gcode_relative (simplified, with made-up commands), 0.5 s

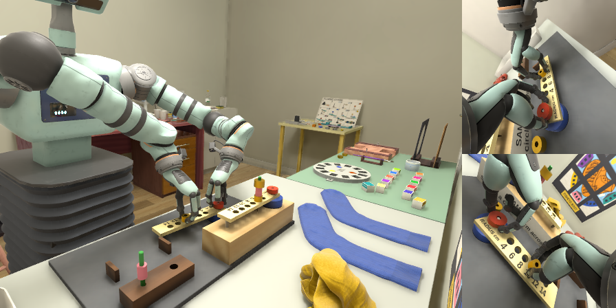R 499 38 51, -2 -2 -100, 100 -9 -2, 13, tips 12 24 104, 20 49 105, 5 51 105. L 515 138 56, 0 0 -100, -26 97 0, 11, tips 2 -21 105, 27 -52 105, 6 -37 61. Camera 923 -402 369, -55 80 -25, 82 58 4

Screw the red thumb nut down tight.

T1 G91 G1 X0.4 Y-0.3 Z-0.2 A0.0 B0.0 C0.0 S0.0
T2 G91 G1 X0.0 Y0.0 Z0.0 A0.0 B0.0 C0.0 S21.5
T2 M100 (thumb) 18.2 7.8 0.5
T2 M100 (index) -16.9 -7.2 0.0
